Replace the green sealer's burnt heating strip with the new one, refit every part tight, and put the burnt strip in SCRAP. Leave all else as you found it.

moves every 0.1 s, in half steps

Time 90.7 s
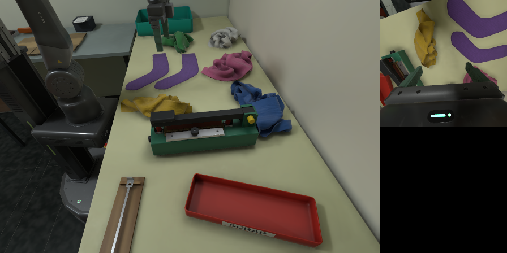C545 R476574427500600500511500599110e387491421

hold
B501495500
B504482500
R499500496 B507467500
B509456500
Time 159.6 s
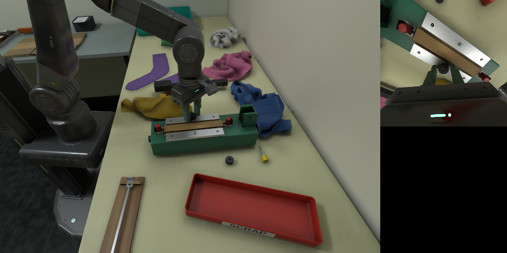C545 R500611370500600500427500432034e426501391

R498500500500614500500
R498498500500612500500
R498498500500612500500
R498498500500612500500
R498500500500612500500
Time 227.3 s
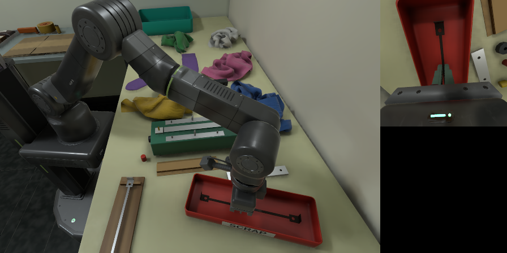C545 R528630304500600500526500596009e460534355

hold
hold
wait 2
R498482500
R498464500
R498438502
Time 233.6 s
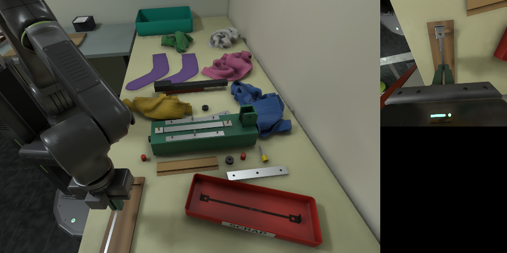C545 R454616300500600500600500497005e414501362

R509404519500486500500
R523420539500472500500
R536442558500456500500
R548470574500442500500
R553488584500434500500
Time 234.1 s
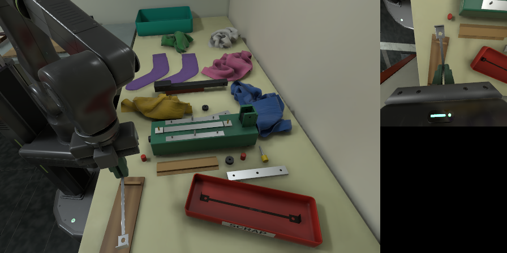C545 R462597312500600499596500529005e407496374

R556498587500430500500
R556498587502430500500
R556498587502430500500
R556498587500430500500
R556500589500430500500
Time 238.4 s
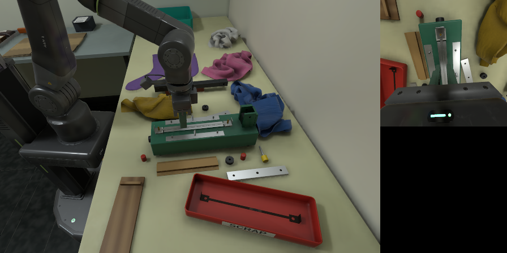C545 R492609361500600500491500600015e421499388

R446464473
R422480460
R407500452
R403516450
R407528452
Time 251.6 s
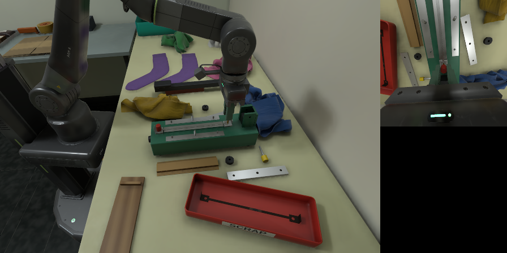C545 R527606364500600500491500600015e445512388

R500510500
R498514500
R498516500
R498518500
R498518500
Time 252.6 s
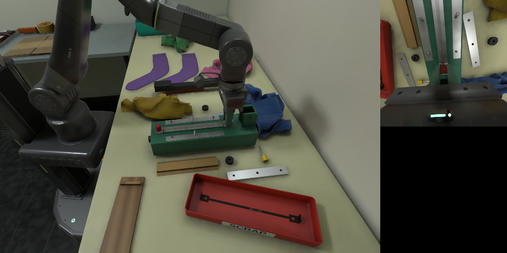C545 R528612364501600500490500600016e447513388

R498532500
hold
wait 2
R498518500
R498510500
R498502500
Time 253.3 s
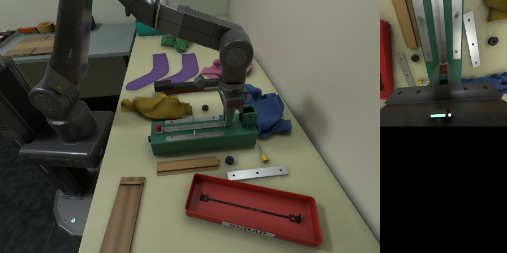C545 R528612364501600500490500600015e447513388

R498494500
hold
hold
R498494500500500500513
hold
hold
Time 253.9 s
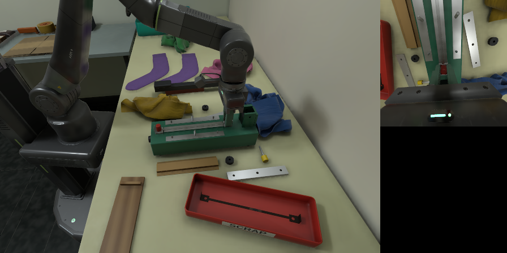C545 R528612364500600500491500600015e447513388

hold
hold
hold
hold
hold
R498484500
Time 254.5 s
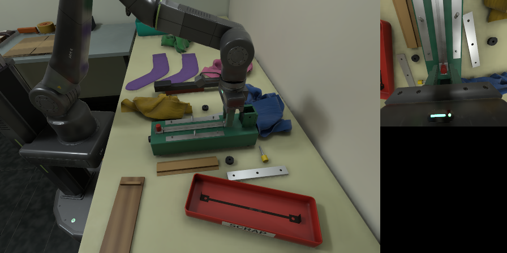C545 R528612364500600500491500600028e447513388

R496468501500500500510
R487450494
R473444481
R451466462
R429496449
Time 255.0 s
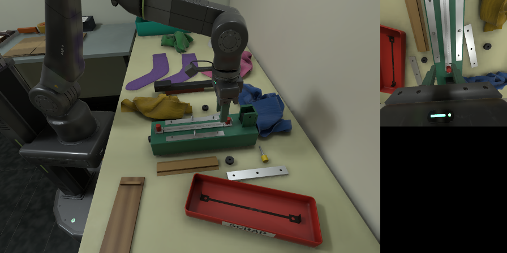C545 R520601358500600500491500600038e440508386

R420510442
R418512440
R418512442
R420516444
R426534447
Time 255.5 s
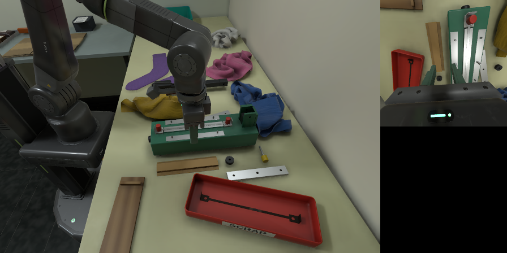C545 R498606342500600500491500600038e428502381

R438554456
R458568471
R478572485
R491560495
R496540499
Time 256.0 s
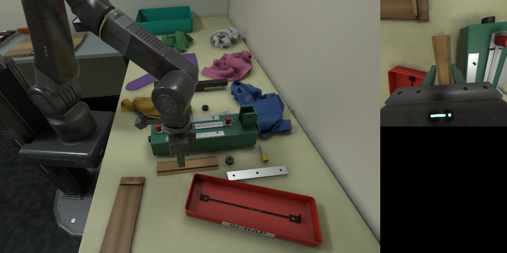C545 R491623337500600500490500600038e431504376

R498518500
R498504502
hold
hold
R500510500
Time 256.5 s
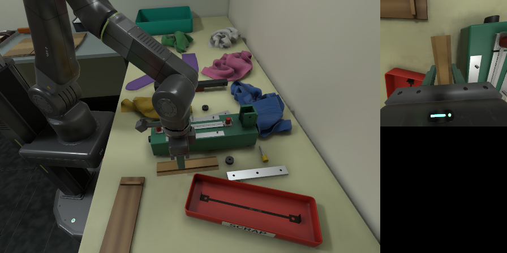C545 R490625337500600500491500600038e432505375

R500522500
R498528500
R498524500
R498512502
hold
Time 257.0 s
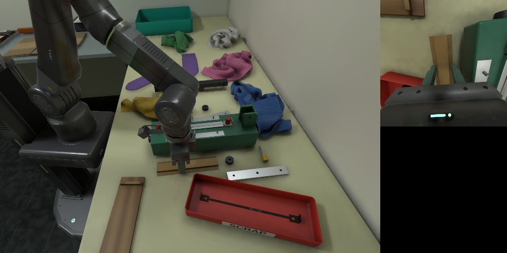C545 R491631337500600500491500600038e436507374

hold
R498500500500500500497
hold
R498498500
hold
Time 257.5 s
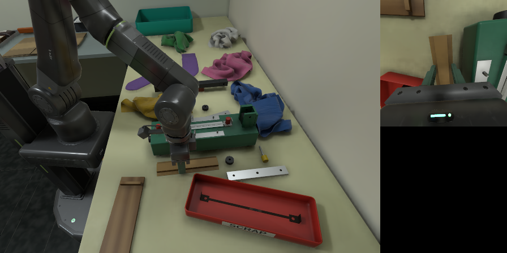C545 R491631337500600500491500600035e436507374

hold
R498498500500500498497
hold
R498498502500500500497
hold
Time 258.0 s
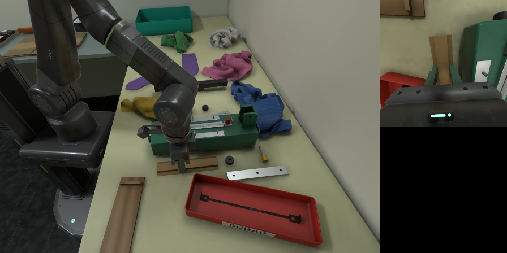C545 R491630337500600500491500600029e435507374

R498500500500500500497
R498500500
R498500500500500500497
hold
R498500502500500500497
hold
R498500500500500500497
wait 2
R498486502
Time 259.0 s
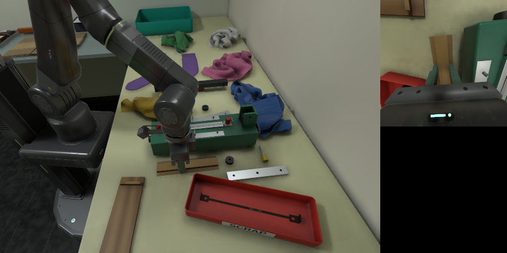C545 R490630337500600500490500600027e436507374

R500468502
R500444502
R499426504
R502414514
R506412528
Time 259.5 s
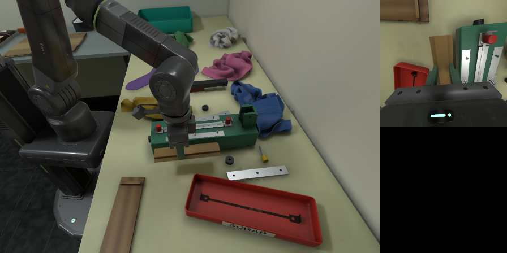C545 R491613339500600500491500600027e427502378

R510422549
R513436569
R517456583
R519478584
R515516565
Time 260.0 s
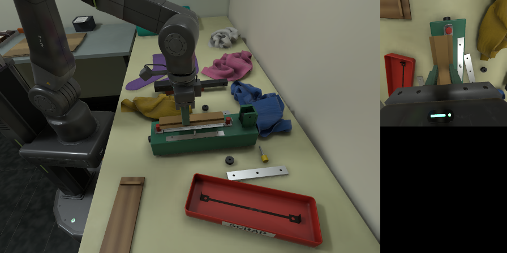C545 R495601358500600500490500600027e419498387

R509546539
R504550518
R499538506
R498518500
hold
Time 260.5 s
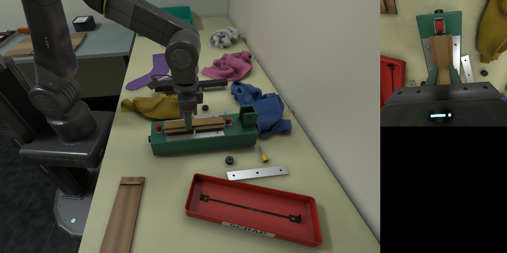C545 R496610361500600500491500600027e424500388

hold
hold
R498506500
R498514500
R498516500
R498514500
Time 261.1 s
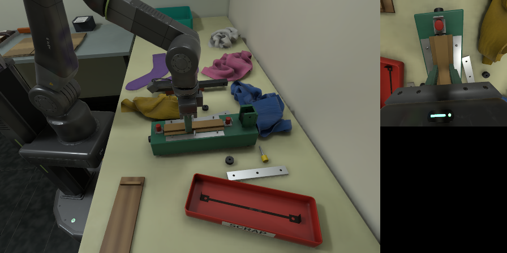C545 R496613361500600500491500600027e426500387

hold
hold
hold
R498500500500500498511
hold
R498500500500500500500
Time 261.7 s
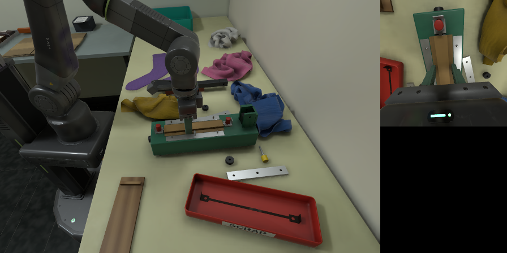C545 R496614361501600500491500600038e426501387

hold
hold
hold
R498484500
R498468502500500500497
R503450508498498500500
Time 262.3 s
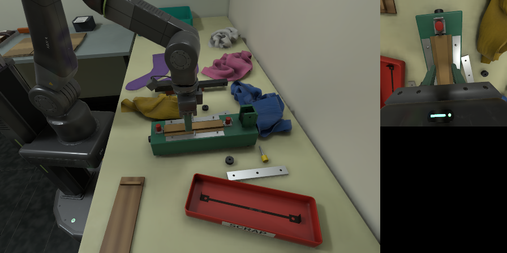C545 R496610361500600500490500600038e424500388

R511442519496494501500
R528464543494488499500
R545494565492482497500
R554514576490480497500
R552520576488480498500
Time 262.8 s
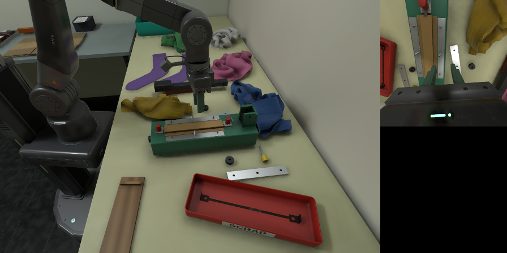C545 R505605374502600493478507597035e426500394

R547536568490480497500
R542550559492482497500
R528564541496488499500
R515568524498494498500
R505554509
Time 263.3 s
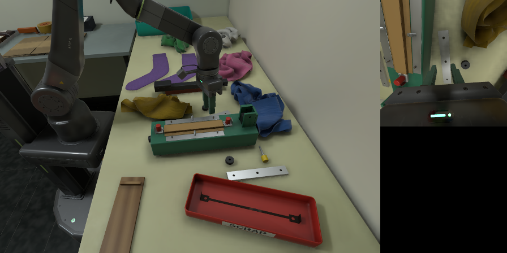C545 R515621388504599487466514593035e438507401

R498536502
R496518499
hold
hold
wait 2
R500498498
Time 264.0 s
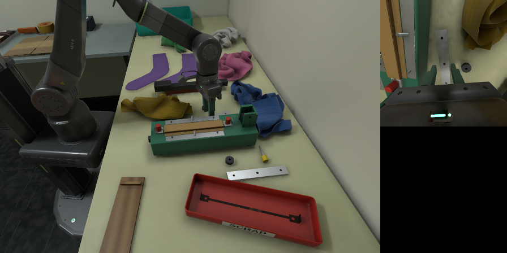C545 R515624388505599487466514593035e441509402

hold
hold
hold
R498512500
R498524500
R498526500
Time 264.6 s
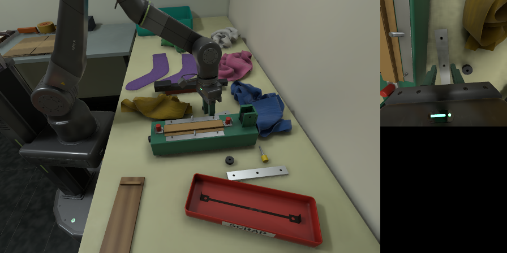C545 R515628388505599487466514593035e442510402

R498522498
R498512498
hold
hold
R498500500500498500496
hold
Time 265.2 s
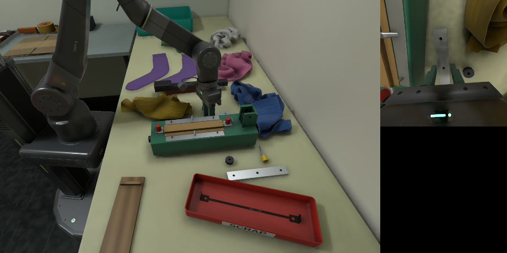C545 R515630388505599487465514593035e444511402

hold
hold
hold
R498498500500500500496
hold
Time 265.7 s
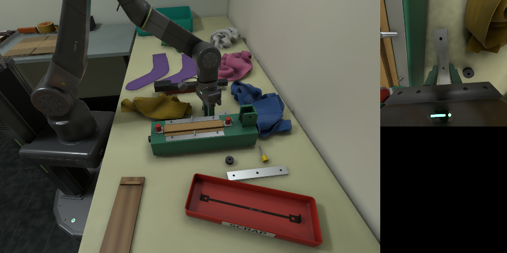C545 R515630388505599487465514593028e444511402

R498498500500500500496
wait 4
R500484498
R500466498
R498442498500502498500
R494422497
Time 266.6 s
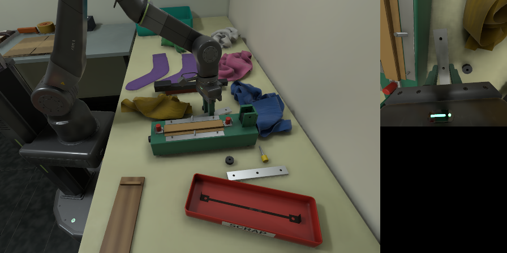C545 R515624388505599487466514593028e440508402

R484412486500506500500
R474412471500512500500
R460426453500520500500
R448446440500524500500
R445472437500526502500
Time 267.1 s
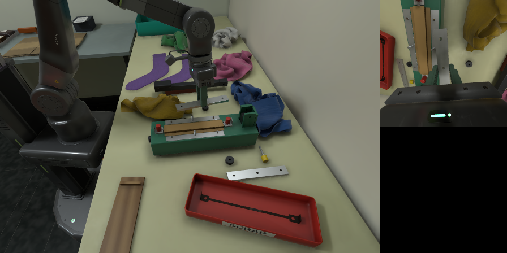C545 R507603378504599486479514597028e425500397

R450496444500524502500
R467516464498514500500
R486524486498506500500
R496518499
hold
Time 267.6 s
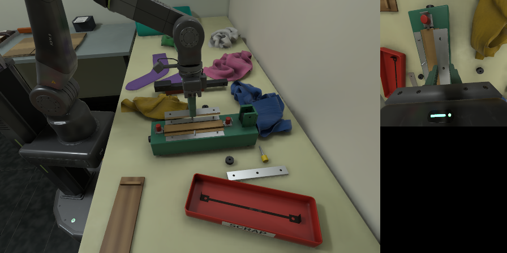C545 R500607370501599486490514598028e423499394

hold
hold
R498504500
R498510500
R498512500
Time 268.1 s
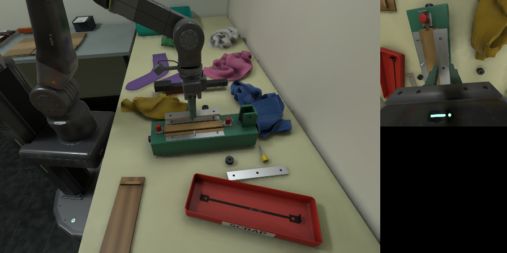C545 R500608370501599486490514598028e424499394

R498512500
R498514500
R498516500
R498516500
R498514500
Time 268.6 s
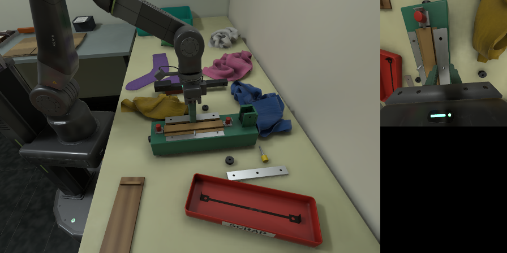C545 R500612370501599486490514598028e426500394

hold
R498500500
hold
hold
R498500500500500500510
R498500500500500500505
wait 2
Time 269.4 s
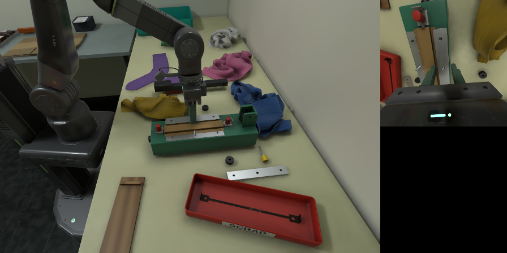C545 R500613370501599486490515598038e427501394

hold
hold
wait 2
R498484500
R500466498502500500503
R511448489
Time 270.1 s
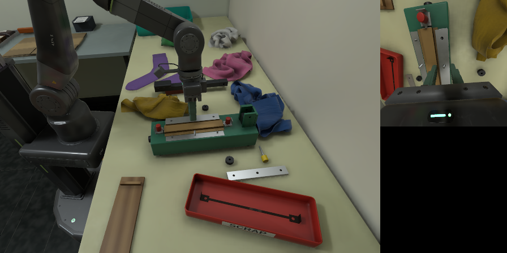C545 R500609370501599486490514599033e425500394

R525446475504500499500
R548468453508500501500
R566494437512500500500
R573508430514500500500
R573508430514500500500
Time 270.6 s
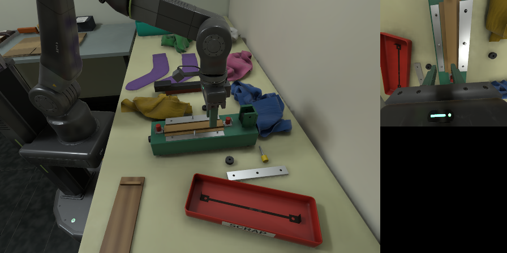C545 R516604355500600496490504599036e435505387

R574508432512500500500
R574508432512500500500
R574508432512500500500
R572510430512500500500
R570522434512500500500
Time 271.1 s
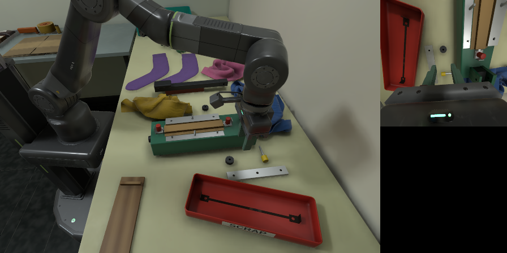C545 R537607336499600508490492599036e455522373

R565538441512500500500
R547560456508500499500
R527570474504502497500
R511560491
R504540497500500500500
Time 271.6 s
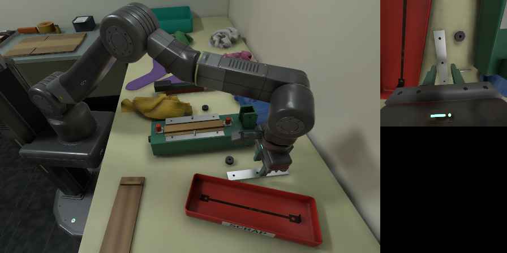C545 R546623328499599514491486599036e468540364

R500518500
R498506502
R498498502
hold
R498500502
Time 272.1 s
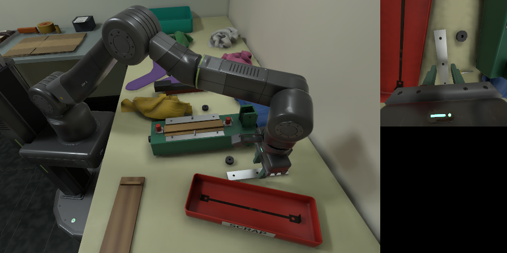C545 R546624327498599514490486599036e469542363

R498510502
R500522502
R500526502
R498522502
R496512501
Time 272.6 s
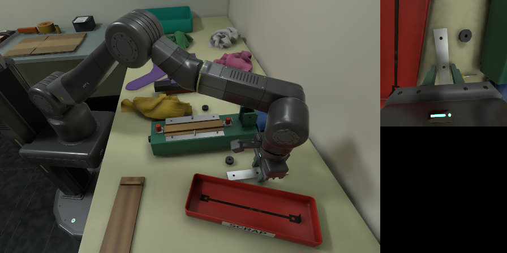C545 R546630328498599514490486599036e470544363

hold
hold
R498498502500500498496
hold
R498498502500500500500
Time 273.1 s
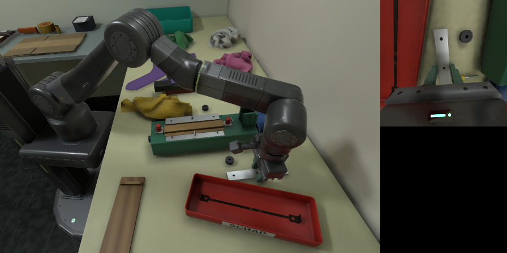C545 R546630328499599514490486599032e470543363

R500498502500500500496
hold
R498498500500500500496
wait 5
R498498502
hold
R499498504
hold
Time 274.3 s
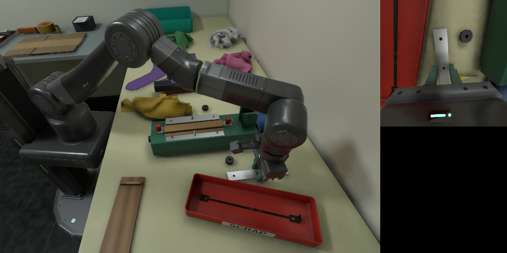C545 R546630328499599514490486599028e470543363

hold
hold
R498482500
R498462500
R496434503
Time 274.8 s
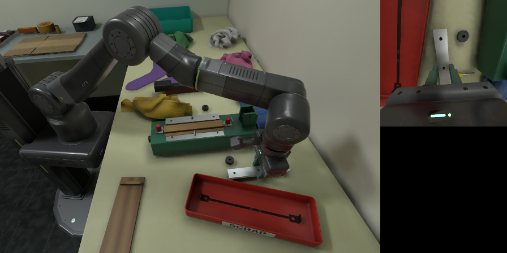C545 R546625328499599514490486599028e469542363

R491416505
R474408516
R457412526
R434432539
R418456549
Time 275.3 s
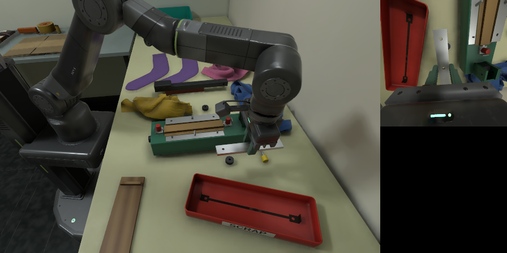C545 R537606333499599514490486599028e458526368

R410476552
R408486552
R408490554
R408490554
R414498550
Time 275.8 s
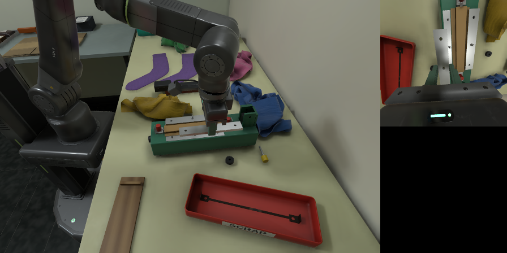C545 R510602349499599514490486599028e437507378

R423506542
R451518529
R479526513500500500500
R494520503
hold
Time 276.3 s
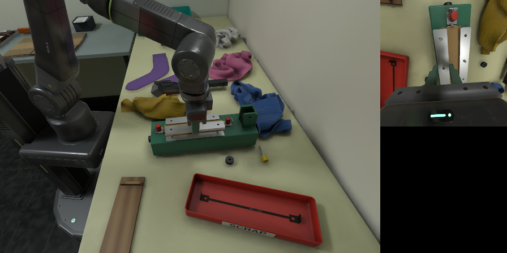C545 R502607353499599514490486599028e429503381

hold
R498504500
R498510500
R498512500
R498512500
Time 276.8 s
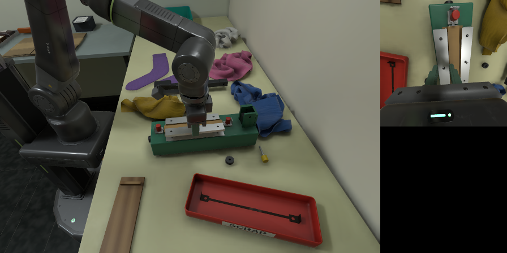C545 R501609353499599514490486599028e430503381

R498514500
R498516500
R498516500
R500514500
hold
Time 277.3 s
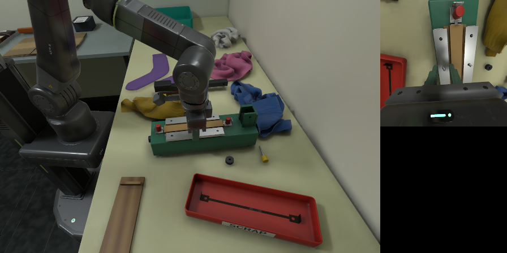C545 R502613353499599514490486599028e432504380

R498500502
hold
hold
R498500500500500500510
R498500500500500500505
hold
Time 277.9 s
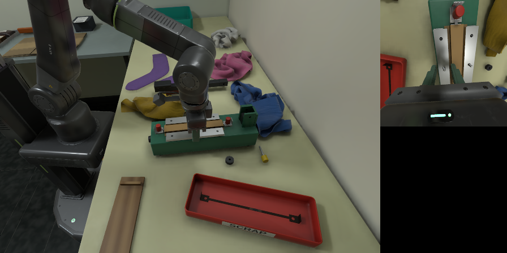C545 R502613353499599514490486599038e432504380

hold
hold
hold
hold
hold
R498484500
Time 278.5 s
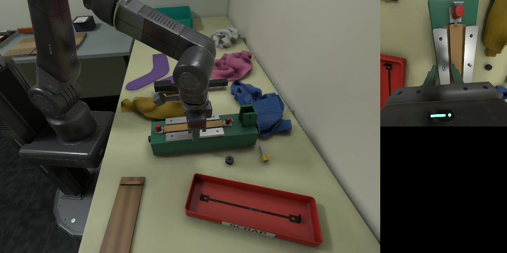C545 R501613353499599514490486599033e432504380

R499466504500500500505
R502448518498498498500
R507444535496494499500
R515466565494490499500
R520494590494486499500
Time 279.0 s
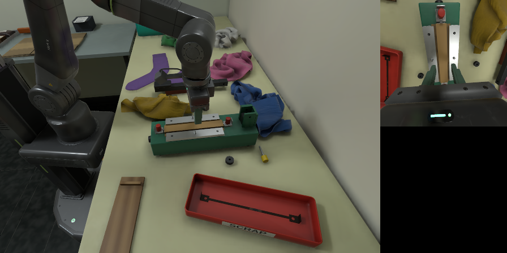C545 R504603364499599511485489598038e427501385

R521508602492484499500
R521508602492484499500
R521508600494484499500
R523510598494484499500
R520526594494484497500
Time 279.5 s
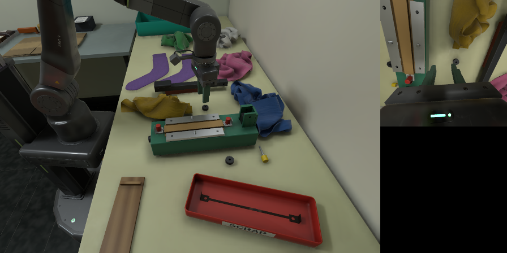C545 R510606391499600503470497595038e430502397

R519544586494486497500
R512564561496490499500
R507572535498494498500
R502562516
R499542504
